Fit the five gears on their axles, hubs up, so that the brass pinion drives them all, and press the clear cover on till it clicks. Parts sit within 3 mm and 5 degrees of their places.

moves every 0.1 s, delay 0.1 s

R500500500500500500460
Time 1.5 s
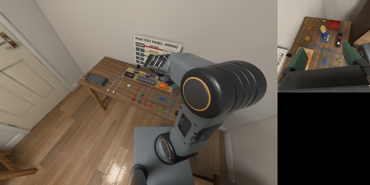C554 R562607347580560496497497400094e543536277

R504503502500501500460
R511507505500501500460
R522513509500502501500
R531518513501503502460
R538522517501504502460
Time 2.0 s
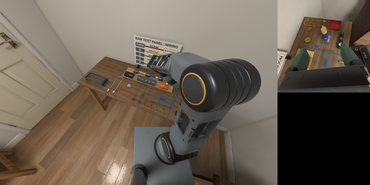C554 R568611350579560494494497400079e543537280

R542525519501503502460
R543526519501502502500
R543526519501502501500
R543526519501501501500
R544526519501500502500
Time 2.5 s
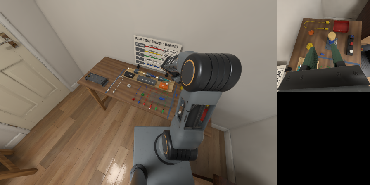C554 R590624360577563490489498401035e548542294

R544526519
R543526520501500502500
R543526520501499502500
R544526520
R543528519501498501500
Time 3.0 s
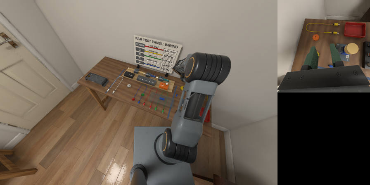C554 R613638370574566491489499401035e558551308

R541531519501497502500
R537533517
R532535515501498501500
R526533513501498501500
R520528510501498501500
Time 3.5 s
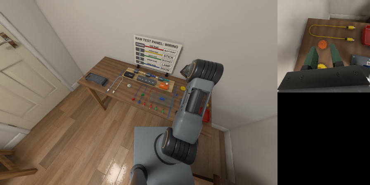C554 R632655378573568494492499400035e570565319

R514521507
R509514504
R505508503500499500500
hold
hold
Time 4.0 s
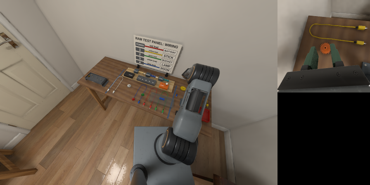C554 R637664381572569495494499400035e575574324

hold
R503506499500500500495
R507513499
R511520499
R512523499
R511521499
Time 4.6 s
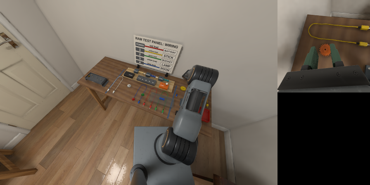C554 R640668381572569495494499400030e577577325

R509517499
R506511499
R504508499
R502504500
hold
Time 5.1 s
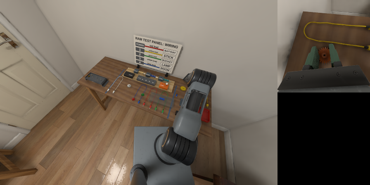C554 R644676380572569495494499400030e580584327

R500500500
hold
R500500500500500500471
hold
hold
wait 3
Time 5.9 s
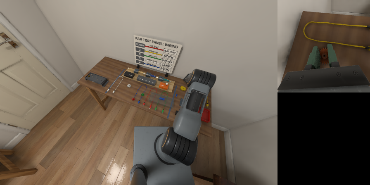C554 R644677380572569495494500400018e580584327

hold
hold
R500498500
R500492500
R500483500
R500469500
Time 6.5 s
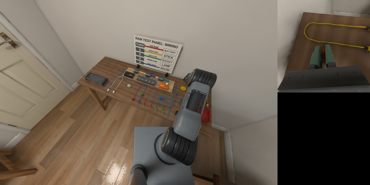C554 R644675380572569495494499400013e580583326

R498457499
R491451499500498500500
R481453499500497500500
R466468500500494500500
R452485500500491500500
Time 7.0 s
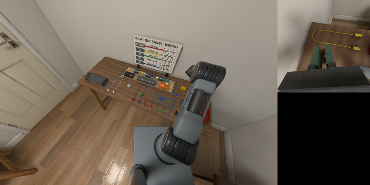C554 R639653380572569498497500400013e575569320

R445497501500490500500
R443500501500489500500
R443501501500488500500
R442501501500488500500
R443501501499488500500
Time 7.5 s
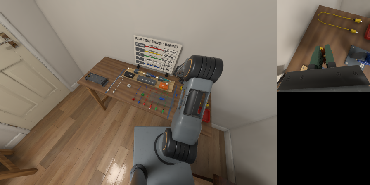C554 R610651380572569513517500402013e562557315

R443501502499487501500
R443501501500486501500
R442501500500486500500
R442501499500486500500
R442500499500485500500
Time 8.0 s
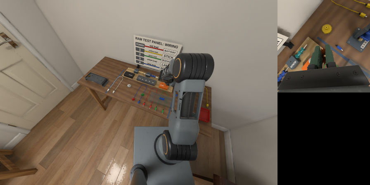C554 R580651380567569529540499408013e549552311

R442501497500485501500
R442501496500485501500
R443501495500484500500
R443500494500484500500
R442500491500484501500
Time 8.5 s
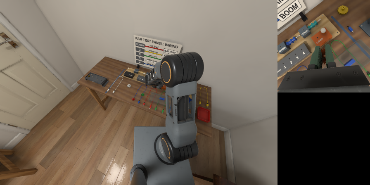C554 R550651377556568546564500423013e537549305

R442501490500484501500
R443501488500484500500
R443500486500484500500
R444500484500483500500
R444500483500483501500
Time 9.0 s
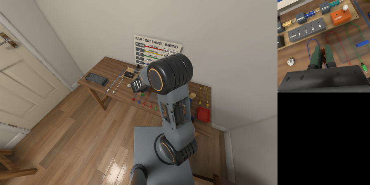C554 R521651371541568560583500444013e527547299

R445501481499483501500
R445501479499484500500
R446500477500484500500
R447500475500483500500
R448500473500483500500
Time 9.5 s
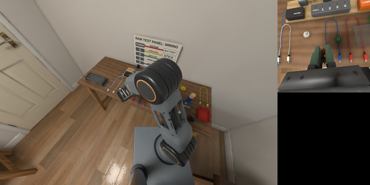C554 R492651359521569569596500471013e518547291

R448501471500483501500
R449501470500484501500
R451500468500484500500
R451500467499484500500
R452500466499484500500
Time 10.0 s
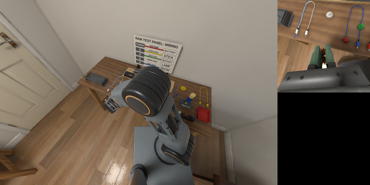C554 R466651343500569573600500500013e511547283

R453500465500484500500
R454500464500485501500
R454500463500485501500
R456500465500486500500
R462500468500487500500
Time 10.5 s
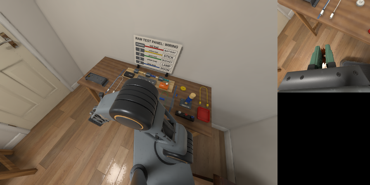C554 R442651324481569570596500527013e504549275

R468500473499489500500
R475499479499492501500
R482499485500495500500
R491500492500497500500
hold
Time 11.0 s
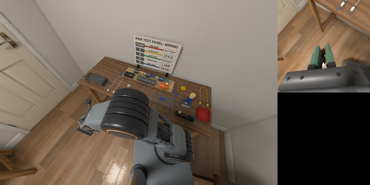C554 R429651313471569566591500541013e499552270

hold
hold
R500500500
B500500502
B501500508
B503500518
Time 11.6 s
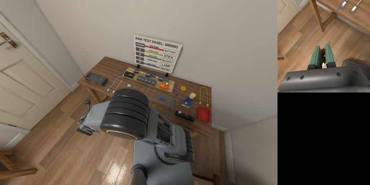C554 R429651313470569566591500542013e499552270

B504500530
R500500499 B505500539
B506500548
B507500555
R500500500 B508501563
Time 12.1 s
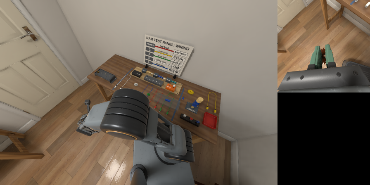C554 R429651312470569566591500542013e499552271

B509501569
B510501574
B510501577
R500500499 B511501581
B511501584
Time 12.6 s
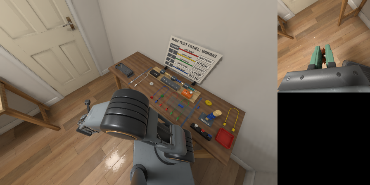C554 R428651312470569566591500541013e500552271

R500500501 B512500596
B512500592
B511500585
B510500582
B510500578
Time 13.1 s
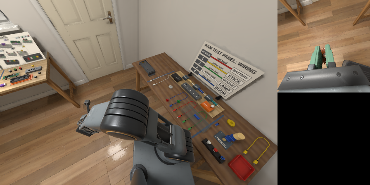C554 R428651312470569566591500541013e499552270

B510500573
B509500566
R500500501 B507500560
B506500552
B506500543
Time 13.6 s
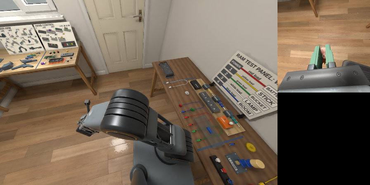C554 R428651312470569566591500541013e499552271

B505500533
R501500501 B503500523
B502500513
R501499501 B503500506
B509500509
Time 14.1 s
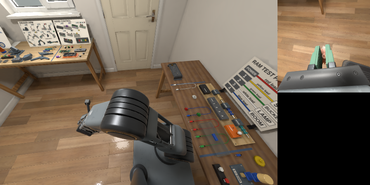C554 R429651312470569566591500542013e499552270

B519500521
R500501500 B531501536
B542502549
B552503559
R499500500 B559503566
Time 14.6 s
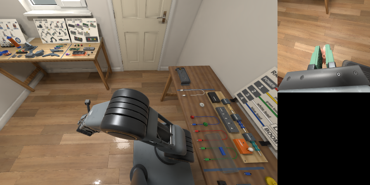C554 R429651312470569566591500542013e499552269

B564504572
B567505576
B569505577
R500500500 B568505574
B564505570
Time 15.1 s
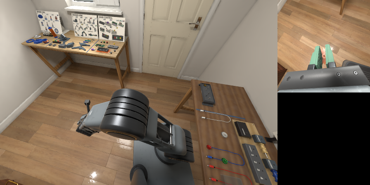C554 R428651312470569566591500541013e499552267

B559504565
B551503554
B542502543
R501499500 B531502533
R501499500 B520501520
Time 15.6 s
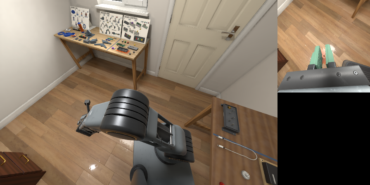C554 R428651312470569566591500541013e499552269

hold
R500500500 B501501496
B499501491
B500501486
B501501480
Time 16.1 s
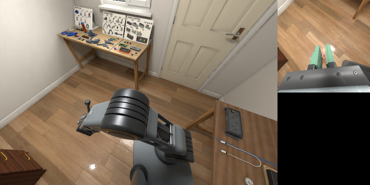C554 R429651312470569566591500542013e499552270

B501501474
R501500501 B501501468
B501501462
B501501457
B502501452
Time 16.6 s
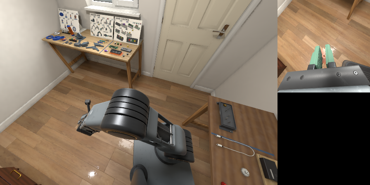C554 R429651313470569566591500542013e499552269

B502501448
R500500501 B502501443
B502501438
B503501434
R501500501 B503501430
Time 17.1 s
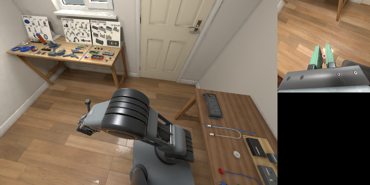C554 R429651313470569566591500541013e498552269

B503501426
B503501422
B504501419
B504501416
B504501414
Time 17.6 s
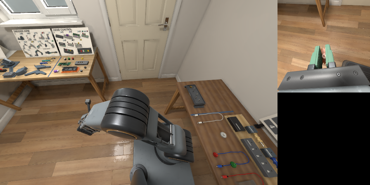C554 R429651313470569566591500541013e498552269

B504501411
B504501411
B504501409
B504501408
B504501407
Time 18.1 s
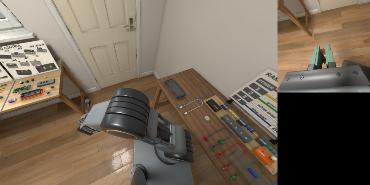C554 R429651313470569566591500542013e498552269

B505501408
B505501408
B504501409
B504501409
B504501413
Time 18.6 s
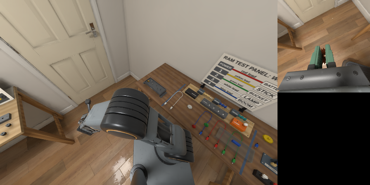C554 R429651313470569566591500541013e498552269

B505501414
B504502416
B504502419
B504502422
B504502427
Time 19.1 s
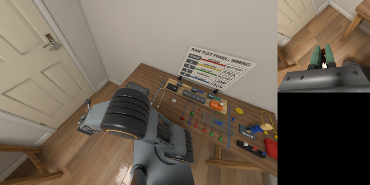C554 R429651313470569566591500542013e498552269

B504502429
B504502433
B505502438
B504502443
B504502448
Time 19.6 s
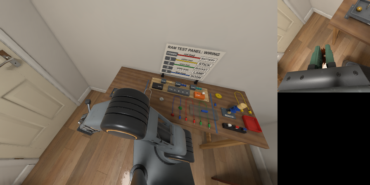C554 R429651313470569566591500542013e499552269

R500499499 B504502453
B504503459
B503503463
B502503469
B502503476
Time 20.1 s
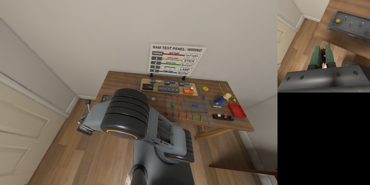C554 R429651313470569566591500542013e499552270

R499500499 B502503483
B501503488
B501503493
hold
hold
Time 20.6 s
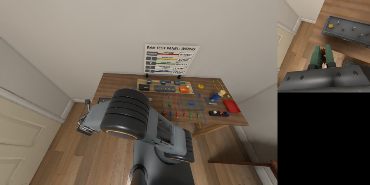C554 R428651313470569566591500542013e499552270

hold
hold
R501500506500501500500 B500500500
R501500513500502500500
R502501523500503500500
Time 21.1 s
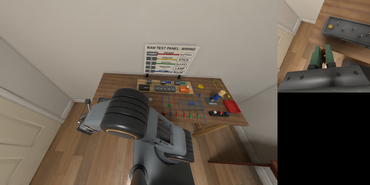C554 R429651314471569566591500541013e499552271

R504503531500504500500
R504508536500504500500
R504512535500504500500
R503514529501504500500
R503513522501503500500
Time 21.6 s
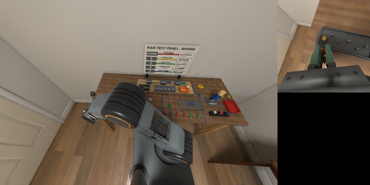C554 R430655330475569568594500534013e497555278

R502509515
R501505509500501500500
R500502505
hold
hold
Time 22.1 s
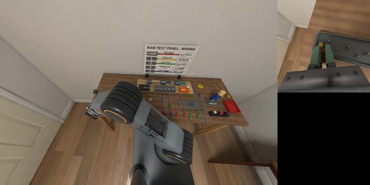C554 R431658336477569569595500532013e494559282

hold
R500501507500498500500
R500502515500496500500
R500503522500494500500
R500502524500492500500
R500502521500493501500
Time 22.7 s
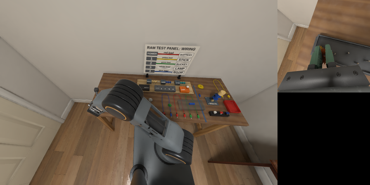C554 R431659342474569568593499537013e495560285

R500503516500495501500
R500504509
R500504504
R500503501
hold
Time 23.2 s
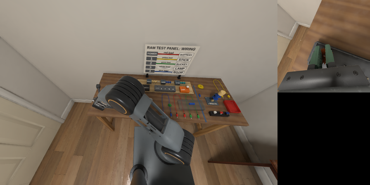C554 R430661349468569565590500543013e495562290

hold
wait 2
R500501500
hold
R501502500
R501503500
